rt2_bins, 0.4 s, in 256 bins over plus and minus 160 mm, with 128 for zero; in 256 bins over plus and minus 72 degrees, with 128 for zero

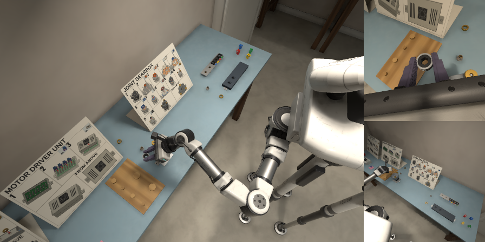R 778 300 1005, 70 34 -63, 44 -90 0, 28. Base. Camera 476 630 1968, 19 -49 -85, -94 -35 -1

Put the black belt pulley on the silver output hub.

0 104 79 140 128 128 124 207 128 128 128
